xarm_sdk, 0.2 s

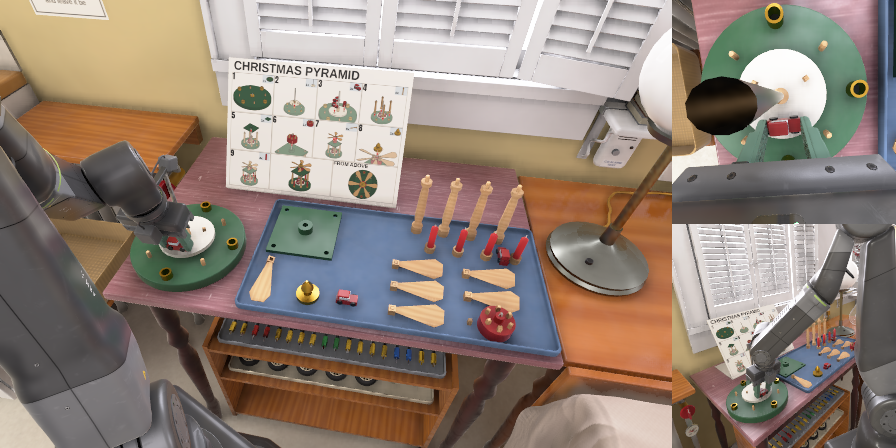R 342 266 58, 23 11 -97, 39 -92 -1, 39. Base. Camera 61 -282 643, 60 38 -70, 54 -84 1
arm.set_servo_cartesian([341.9, 265.8, 58.3, -179.4, -15.0, 23.0])
arm.set_gripper_position(301)
base.move(0.0, 0.0, 0.0)

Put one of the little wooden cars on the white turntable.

arm.set_servo_cartesian([342.0, 266.4, 58.0, -179.4, -15.0, 23.0])
arm.set_gripper_position(417)
base.move(-0.2, 0.2, 0.0)
